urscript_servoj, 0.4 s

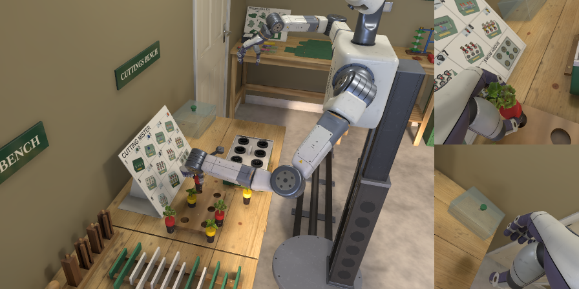R joints 101 85 -95 119 -108 64 -141, 500 -383 1181, 0 0 -100, 100 0 0, 65, tips 15 7 125, 21 87 125, 4 87 125, -12 88 122, -27 88 109. L joints 28 35 -29 74 77 -62 -36, 571 225 892, -14 -22 -97, -72 70 -5, 29, tips 15 -24 124, 24 -68 125, 6 -68 125, -9 -40 60, -21 -40 54. Torso joints 841. Base. Camera 227 1280 1771, 21 -81 -54, -96 -26 2
servoj([1.7687, 1.4781, -1.6666, 2.0751, -1.8912, 1.1241, -2.4692]) # right
rq_move(82) # right
set_thumb([0.015, 0.007, 0.125]) # right
set_index([0.021, 0.087, 0.125]) # right
set_middle([0.004, 0.087, 0.125]) # right
set_ring([-0.012, 0.088, 0.122]) # right
set_little([-0.027, 0.088, 0.109]) # right
servoj([0.4937, 0.6092, -0.5149, 1.2937, 1.3460, -1.0763, -0.6260]) # left
rq_move(178) # left
set_thumb([0.015, -0.024, 0.124]) # left
set_index([0.024, -0.068, 0.125]) # left
set_middle([0.006, -0.068, 0.125]) # left
set_ring([-0.009, -0.040, 0.060]) # left
set_little([-0.021, -0.040, 0.054]) # left
set_torso([0.841])
set_base([0.000, 0.000, 0.0000])

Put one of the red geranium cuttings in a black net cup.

servoj([1.7684, 1.4781, -1.6668, 2.0741, -1.8908, 1.1234, -2.4702]) # right
set_middle([0.004, 0.088, 0.125]) # right
set_little([-0.028, 0.090, 0.109]) # right
servoj([0.5301, 0.5609, -0.5761, 1.4866, 1.1909, -1.0967, -0.3355]) # left
rq_move(218) # left
set_thumb([0.016, -0.037, 0.121]) # left
set_index([0.023, -0.060, 0.123]) # left
set_middle([0.006, -0.061, 0.123]) # left
set_ring([-0.010, -0.040, 0.058]) # left
set_little([-0.021, -0.041, 0.052]) # left
set_base([0.000, 0.000, 0.0001])
